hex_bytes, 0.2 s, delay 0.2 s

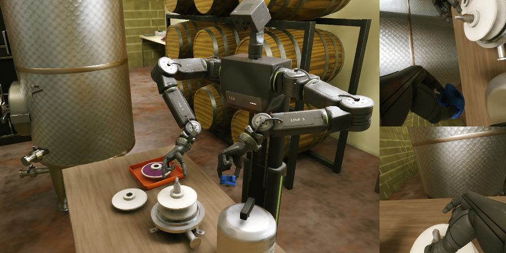R -65 585 956, 15 68 -71, -98 -1 -21, 45, tips 13 0 105, 12 78 105, 5 37 62, -8 33 56, -18 33 50. L 109 499 789, -13 71 -69, 98 0 -19, 14, tips 13 -19 104, 13 -54 105, 5 -38 53, -9 -36 47, -19 -35 43. Camera 802, 0 38 92, 100 1 0

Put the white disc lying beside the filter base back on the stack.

6D299A7417A08158737118008008008008008008008008008008008008008008008017FD7FC800800800FFF800800800800800800800800800800800800800800800
